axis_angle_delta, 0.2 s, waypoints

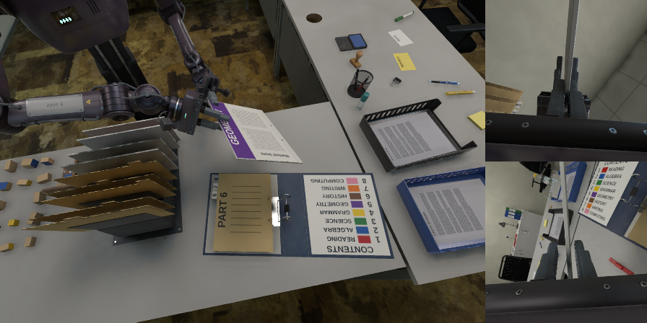R 595 201 1078, 58 72 -38, 16 -56 -81, 22. L 489 221 1042, 93 -20 31, -15 56 82, 4. Base. Camera 982 62 1616, -41 20 -89, 52 85 -5

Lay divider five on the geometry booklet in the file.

right position: -0.4 -0.9 0.6
left position: 0.2 0.6 -0.2; rotation: 0.42 -0.91 0.00 0.7; gripper: 0.0
base: 0.0 0.0 0.0
